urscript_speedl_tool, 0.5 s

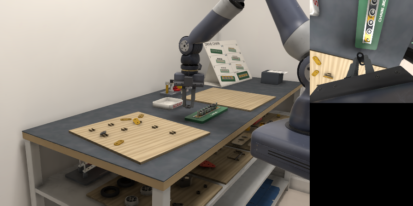R 131 304 1158, -1 100 0, 98 1 -20, 19. Base. Camera 381, 0 25 97, 100 -1 0

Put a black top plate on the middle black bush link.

speedl(in_tool([0.168, 0.092, 0.004, 0.00, 0.00, 0.66]), a=5)
rq_move(254)
set_base([0.000, 0.000, 0.000])
